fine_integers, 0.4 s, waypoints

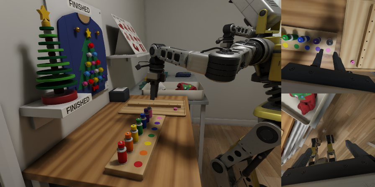R 306 -151 245, 0 0 -100, 0 -100 0, 110. L 284 529 136, 10 7 -99, 53 -85 0, 32. Base. Camera -279 989 356, 80 -54 -27, -58 -82 -5
30647,-15053,24521,31416,0,13,11000,28441,52880,13650,-29797,-8530,-1780,3204,0,0,0

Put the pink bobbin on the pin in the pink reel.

30648,-15064,24483,31417,-3,4,11000,30828,39432,7931,-31205,-1897,-1813,3203,-11,4,3
